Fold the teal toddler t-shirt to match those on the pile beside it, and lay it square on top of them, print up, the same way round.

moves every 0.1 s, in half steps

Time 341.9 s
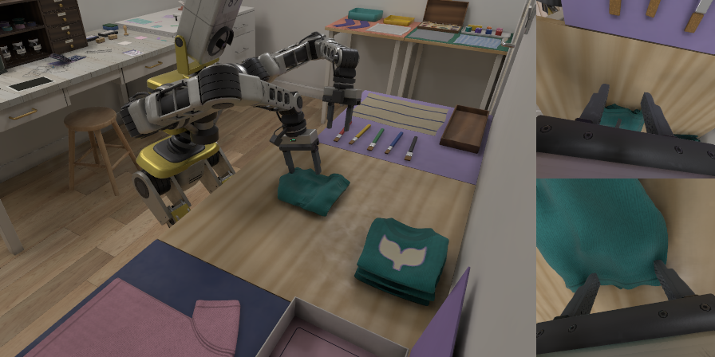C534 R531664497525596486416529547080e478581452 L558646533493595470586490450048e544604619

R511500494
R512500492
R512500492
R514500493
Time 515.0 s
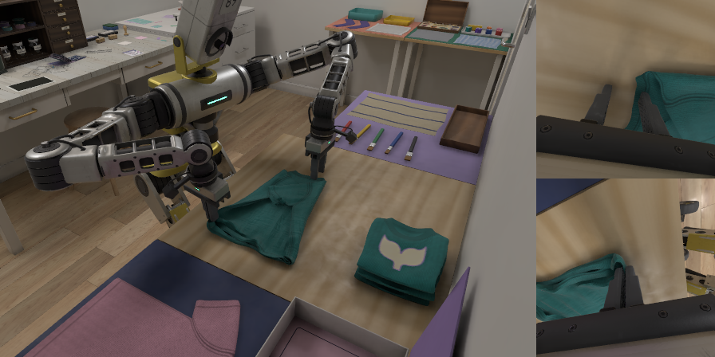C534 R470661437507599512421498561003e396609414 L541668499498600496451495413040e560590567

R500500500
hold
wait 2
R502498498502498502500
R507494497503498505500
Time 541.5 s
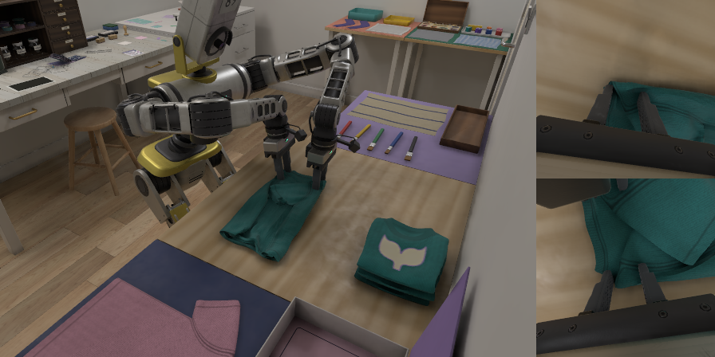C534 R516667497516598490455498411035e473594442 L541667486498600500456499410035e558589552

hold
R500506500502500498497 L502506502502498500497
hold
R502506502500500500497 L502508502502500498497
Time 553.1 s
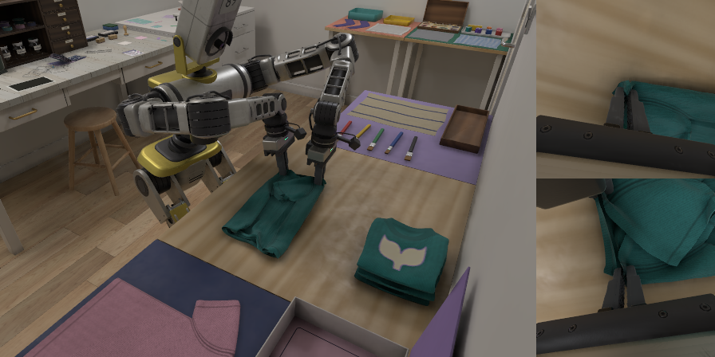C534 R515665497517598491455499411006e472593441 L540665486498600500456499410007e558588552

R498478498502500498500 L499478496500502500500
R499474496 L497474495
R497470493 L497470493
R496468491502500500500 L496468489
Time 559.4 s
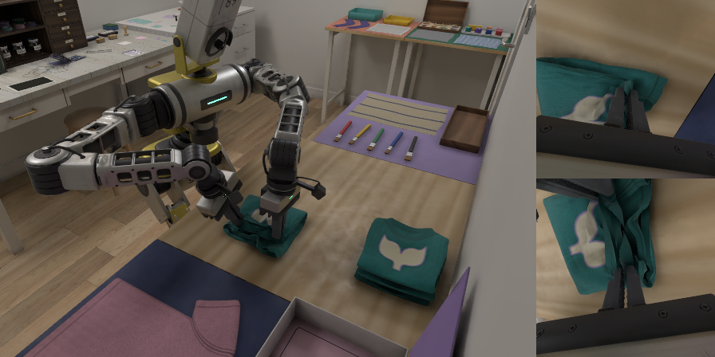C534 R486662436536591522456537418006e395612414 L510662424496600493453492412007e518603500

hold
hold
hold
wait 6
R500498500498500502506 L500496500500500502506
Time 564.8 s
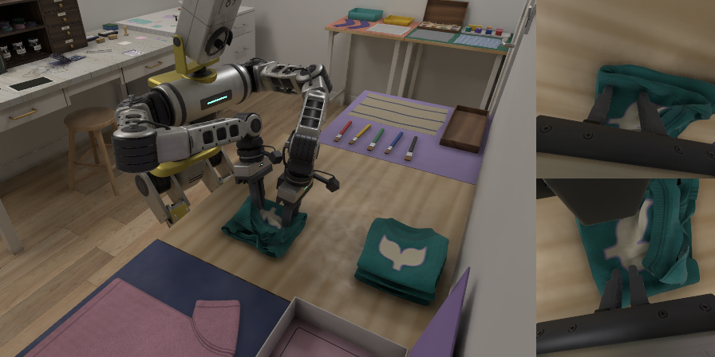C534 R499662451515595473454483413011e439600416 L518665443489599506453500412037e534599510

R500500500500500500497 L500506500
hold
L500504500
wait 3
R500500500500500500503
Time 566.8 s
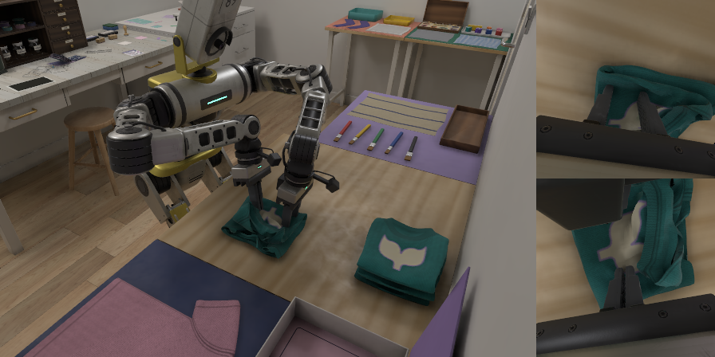C534 R498663449516595473454483413003e436600415 L518666443489599506453500412037e534599510

R487504475
R485502472502500500500
R484502470502500500500
R482502468503500503500
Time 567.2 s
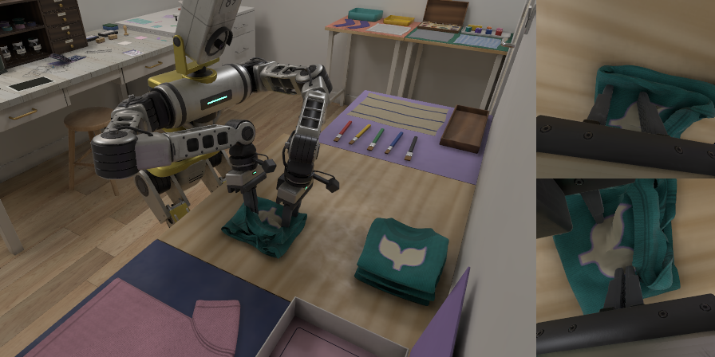C534 R494663442515595474454484413003e429602413 L518666443489599506453500412037e534599510

R482500468
R484498468502500500500
R482498470502500500500
R482498470
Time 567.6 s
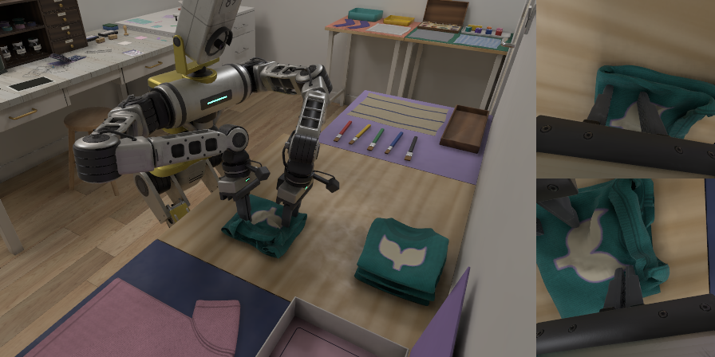C534 R490663435514596476454485412003e421603412 L518666443489599506453500412037e534599510

R482498470502502502500
R482498470503502503500
R482500470
R482500468502500500500
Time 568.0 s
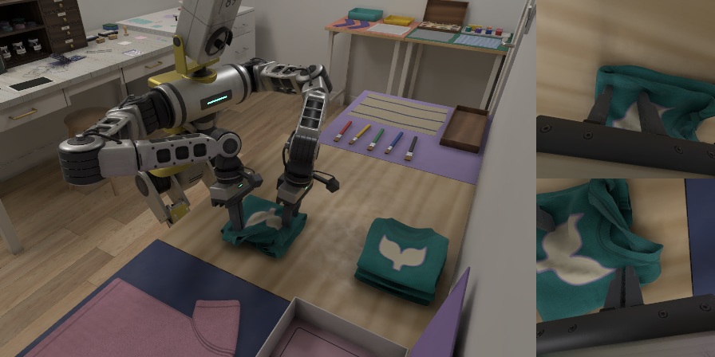C534 R486663429513597478453487413003e413604412 L518666443489599506453500412037e534599510

R480502467
R480502469502500502500
R482502470503500503500
R484502468
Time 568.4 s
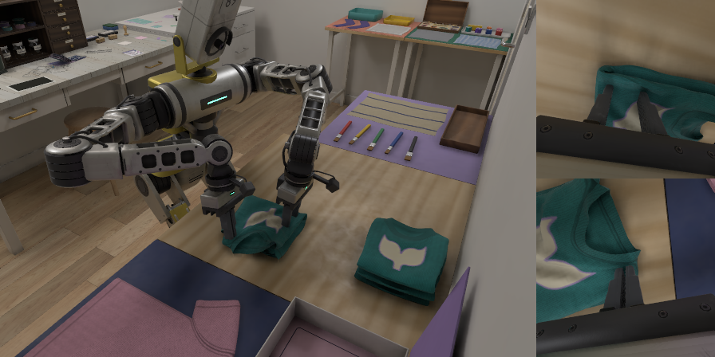C534 R482663423512597480454487412003e406606412 L518666443489599506453500412037e534599510

R484498470502500500500
R484494472
R487492477502502500500
R490490481
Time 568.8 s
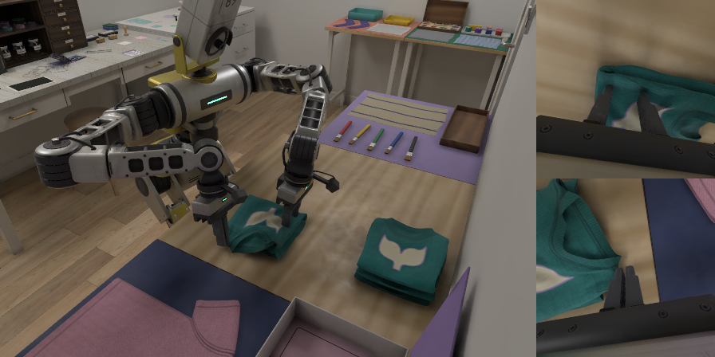C534 R478662416512598482453489412003e401607413 L518666443489599506453500412037e534599510

R493490484502500502500
R495492487
R496496491
R497498495
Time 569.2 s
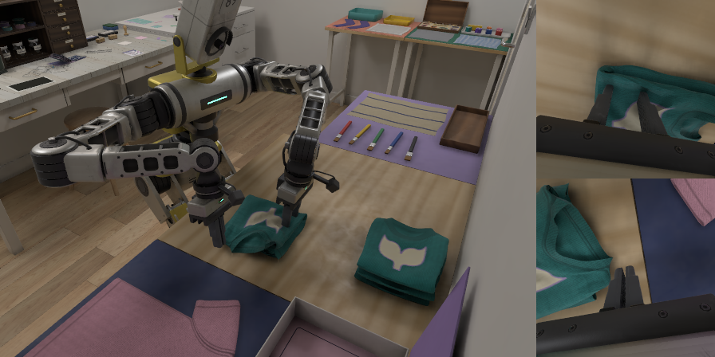C534 R477660413511598482453489412003e400606413 L518666443489599506453500412037e534599510

hold
hold
R500496500500500500537 L500500500500500500520
R498492500500502498500e495490503 L502496500
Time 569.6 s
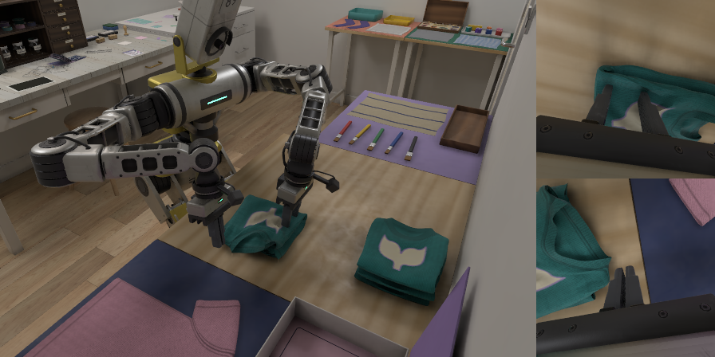C534 R477660413511598482453489412014e399606413 L518665443489599506453500412053e534599510

R496484501502504498500 L502490498
R495478503504504499500 L500482498502498500500
R493472503504506499500 L498474500502498502500
R491468502505508497500 L498472502502498502500
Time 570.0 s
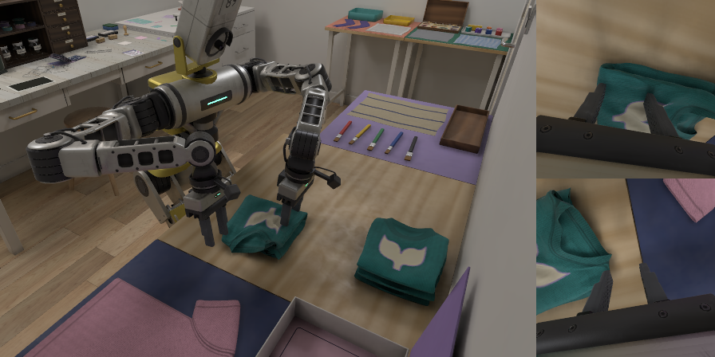C534 R476655413511598484450492414040e398604414 L518662442489599506453500411057e533598510

R489468504505508497500 L496470507502496502500
R486470507504506499500 L494472511
R483470511505506497500 L492474517500498502500
R481470510505508497500 L490478520502498502500
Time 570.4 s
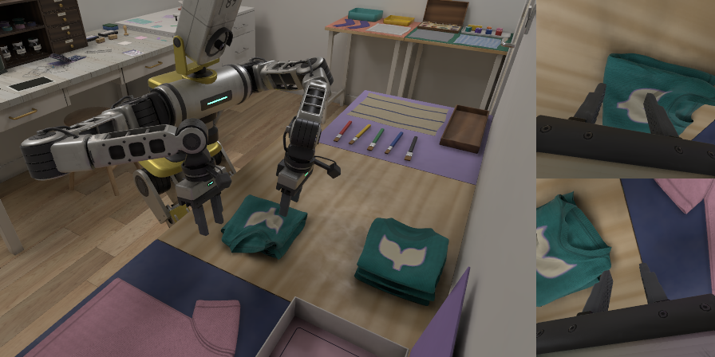C534 R473648415513598487445496416040e394604415 L517656445487599506455500411057e535594512

R481472512505508497500 L487482522502496502500
R481476514504508499500 L483488523
R478476516504508499500 L483492523500498502500
R478476516505506497500 L481496522502498502500
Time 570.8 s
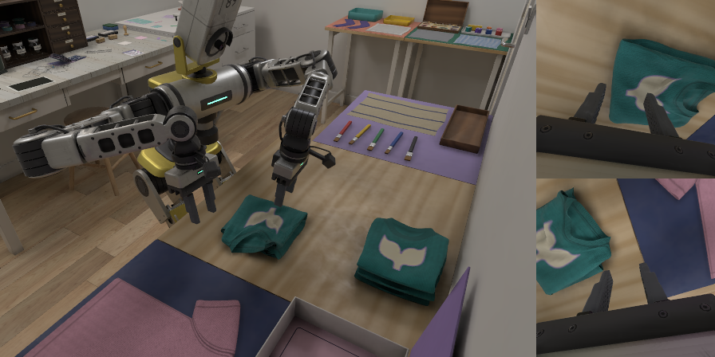C534 R468642418514598489440500420040e390603416 L514653450486599507457500410057e537590516

R481480514505506497500 L483498521
R483484513 L484500517502498500500
R488490510502504500500 L490502510
R493494505 L493502505500498502500
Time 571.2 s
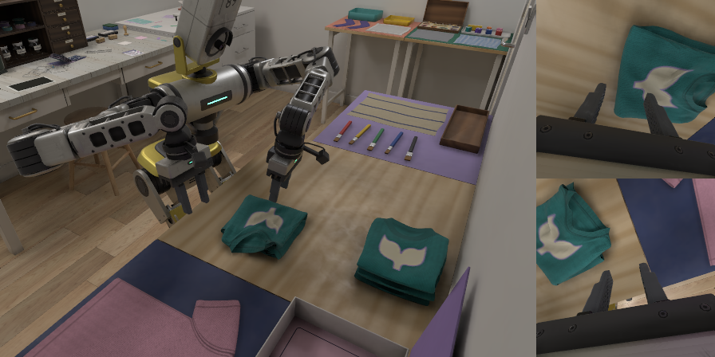C534 R464639421515598491437503422040e387604418 L510653454485599508459501409057e539589518

L498500502
L500500502
hold
hold
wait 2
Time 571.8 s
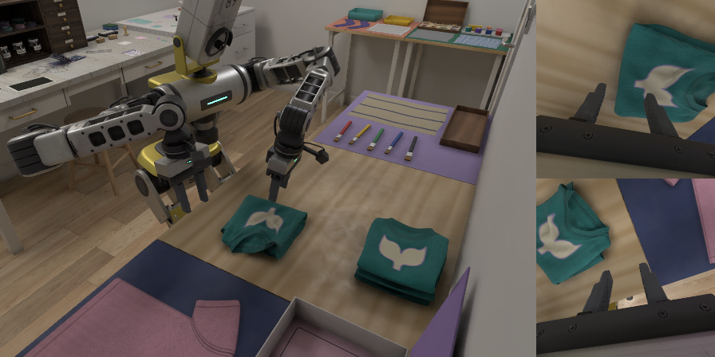C534 R464638421515599491437503422040e387604418 L510653454484599507459500409057e539589519

L502500500 B500500498
R498500500 B500500497
R496500499 L502500502 B500500496
R496500499500502500500 L503500503 B500500495
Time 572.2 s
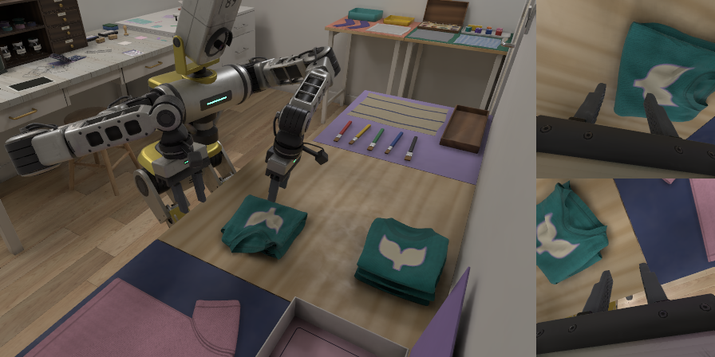C534 R463638421515599491436503423040e386604418 L510653454484598507458500409057e539589518

R496500499 L505500503500498500500 B500500494
R496500499 L505500505 B500500492
R496500501 L507500506500498500500 B500500491
R494500501500502498500 L509500506500496500500 B500500490
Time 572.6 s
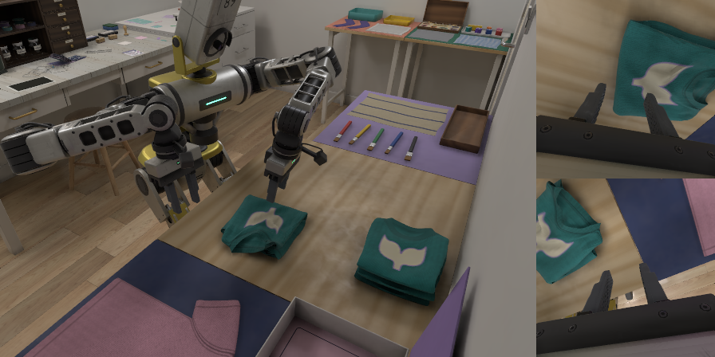C534 R459638420515599491434503425040e382604420 L509653453484598507458500409057e540589517

L509500508500496500500 B500500490
R496500499 L510500510500496500500 B500500489
L512500509500496500500 B500500487
R496500499 L512500509500496500500 B500500486
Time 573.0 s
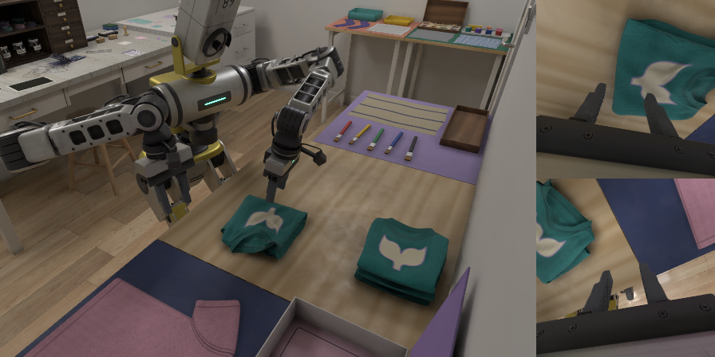C534 R454638420515598490430503428040e377605423 L508653453484598507457500410057e541588516

R496500499500502502500 L514500511500496500500 B500500485
R496500499 L516500512500494500500 B500500484
R498500500 L516500512500494500500 B500500484
R496500499 L517500514500494500500 B500500483
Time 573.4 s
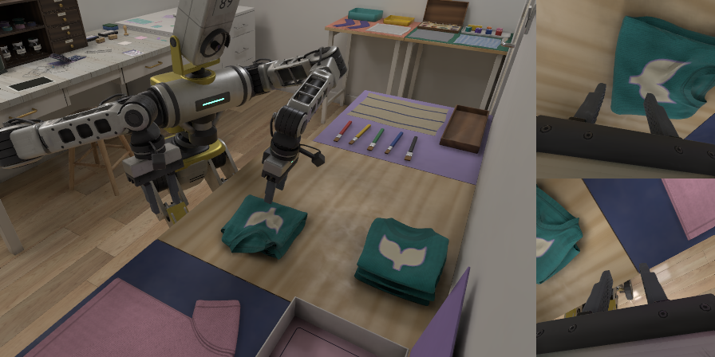C534 R447638419513599489426503433040e371605426 L508653452484598507456500410057e543588514

L519500516500494500500 B500500482
R498500502 L519500516500494500500 B500500481
R496500501 L519500514500492498500 B500500480
R496500499500502500500 L521500517500492498500 B500500480
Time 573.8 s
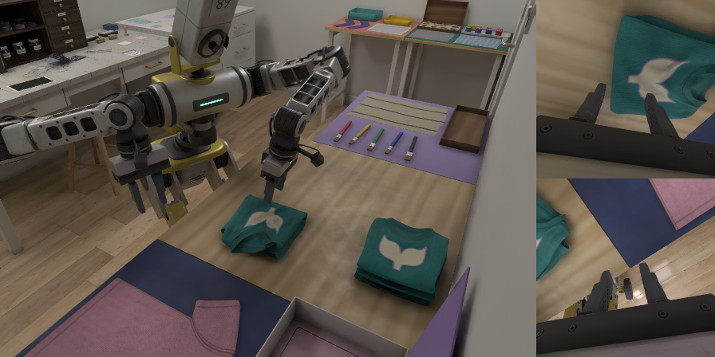C534 R439638419513598488422503437040e365605431 L507653452485599507456500410057e545587512

R498500500 L521500517500492500500 B500500479
R498500500 L523500517500492500500e516490522 B500500478
L523500517500492500500e516492522 B500500478
R498500502 L524500520502492500500e517494524 B500500478
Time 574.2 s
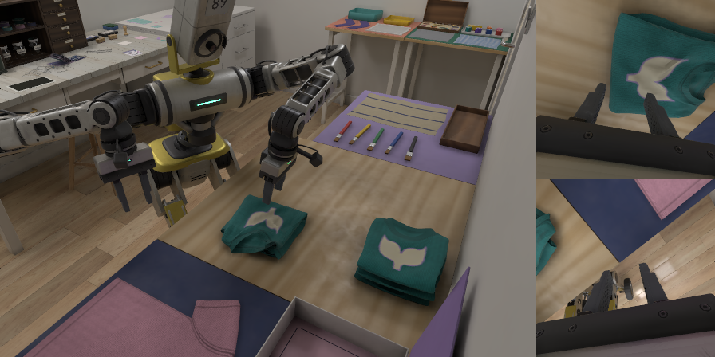C534 R431638420512598488418503443040e357605437 L507653451485599507456500410057e547585510

L526500520502492500500 B500500477
R498500500 L524500520500492500500 B500500476
L524500520500492500500 B500500476
R498500500500502500500 L526500520500490500500 B500500476
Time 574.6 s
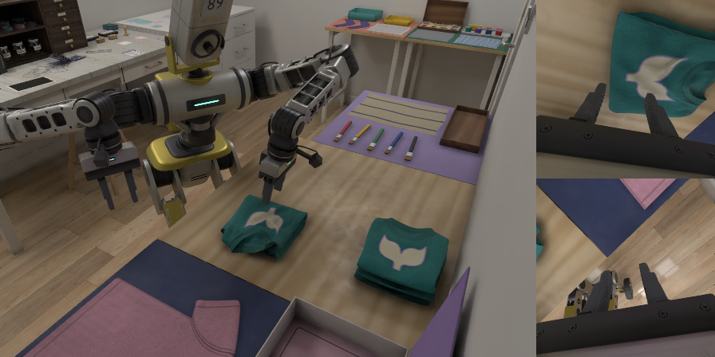C534 R423638421511598487414503449040e350605444 L506653451485599508455500411057e550585508

L528500522500490500500 B500500476
L528500522500490500500 B500500476
L526500520500492500500 B500500476
L526500520500492500500 B500500475
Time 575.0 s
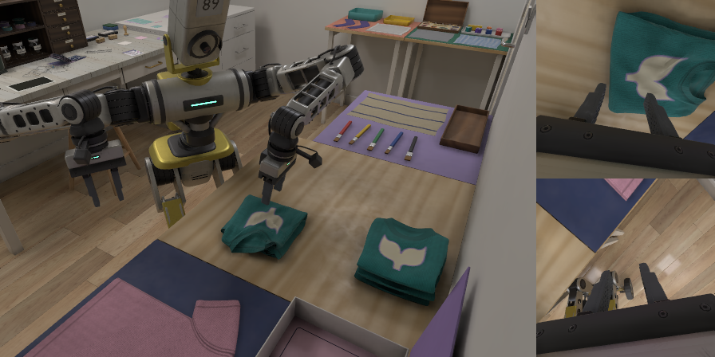C534 R414638423510598486410503457040e344605451 L506653451485599508454500411057e553584506

L528500522500490500500 B500500475
L528500522500490500500 B500500476
L528500522500490500500 B500500476
L528500520500490500500 B500500476
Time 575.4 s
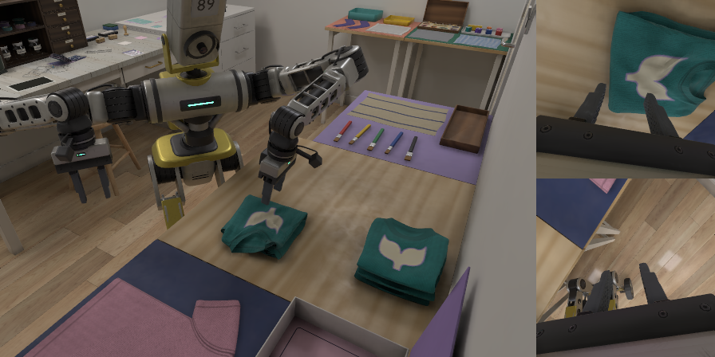C534 R406638425509598485407503463040e337605459 L506653451485599508455500411057e555584505

L526498520500492500500 B500500476
L526500522502492500500 B500500476
L526500522502490498500 B500500476
L526500520500490498500 B500500477
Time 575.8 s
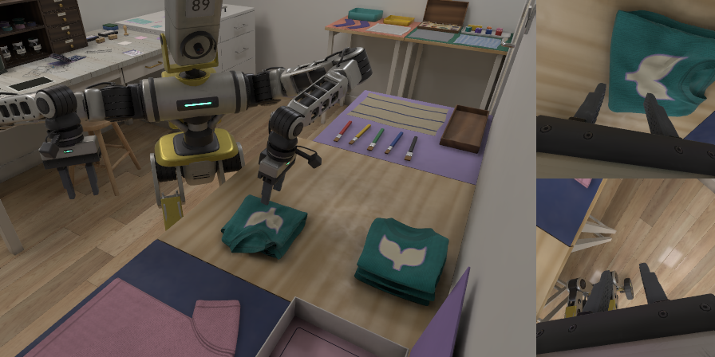C534 R398638428508598485405503470040e332605467 L506653451485598508454500411057e558585502

R502500500 L526500520500490500500 B500500478
L528500520500492500500 B500500478
R502500498500498500500 L526500520500492500500 B500500478
L524500520500492500500 B500500479
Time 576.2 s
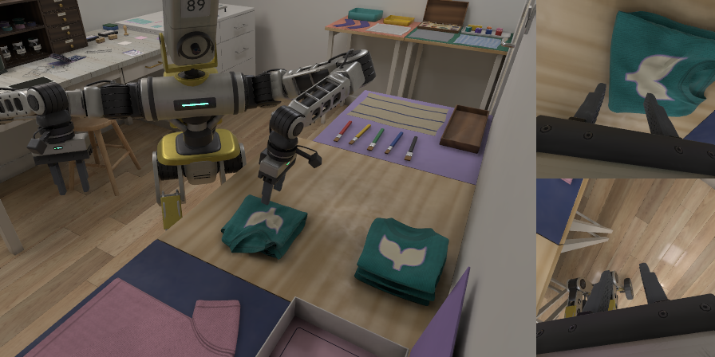C534 R391638432507598484403503477040e328605475 L506653451485599508455500411057e560586501

L524500520500492500500 B500500480
R502500498 L525500518500492500500 B500500481
L523500517500492500500e513500527 B500500481
R502500498 L521500517500492500500 B500500482
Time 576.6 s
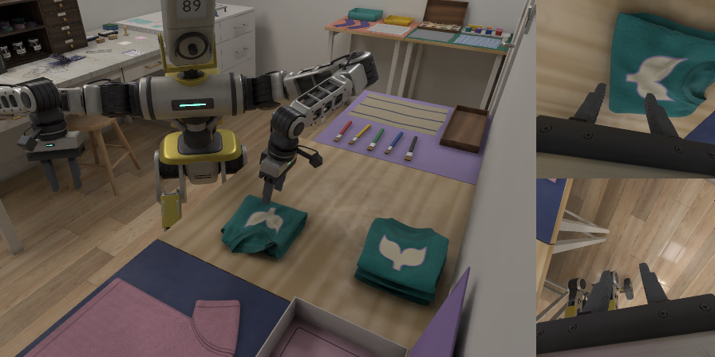C534 R385638435506598484402503482040e325605482 L506653451485599508455500411057e562587500

L519500516500492500500 B500500483
R502500498 L521500515500492500500 B500500483
R502500498500498500500 L519500514502494500500 B500500484
R502500498 L517500514502494500500 B500500485
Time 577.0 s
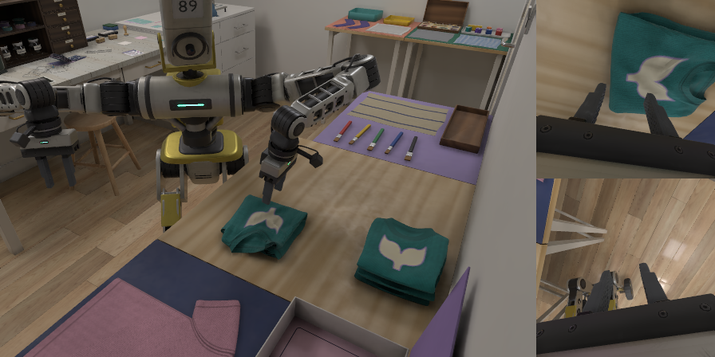C534 R380638438505598483401503486040e322605487 L506653451484598508455500411057e563588499

R504500499 L517500514500494500500 B500500487
R504500499 L517500514500494498500 B500500488
R504500499 L517500514500494498500 B500500488
R502500498500498500500 L514500511500496500500 B500500489
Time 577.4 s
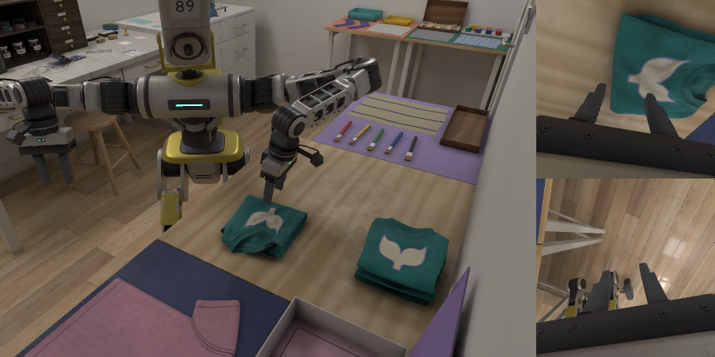C534 R377638440505598483401503490040e321605491 L507653452485599508456500410057e565590499

R502500498 L512500509500496500500 B500500490
R503500497 L512500509500496500500 B500500492
R503500497 L512500509500496500500 B500500493
R505500497 L510500508500496500500 B500500494
